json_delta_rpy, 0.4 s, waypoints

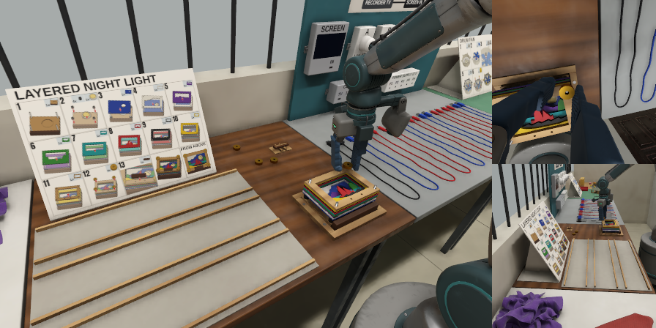R 449 -34 83, -4 -14 -99, -14 -98 15, 33. Base. Camera -65 399 503, 78 -21 -59, -22 -97 5

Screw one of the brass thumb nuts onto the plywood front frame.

{"arm": {"position": {"x": 0.8, "y": 0.6, "z": -0.8}, "rotation": {"roll": -0.1, "pitch": -0.5, "yaw": 2.2}, "grip": 0.00}, "base": {"forward": -0.2, "left": -0.1, "turn_left": 0.0}}
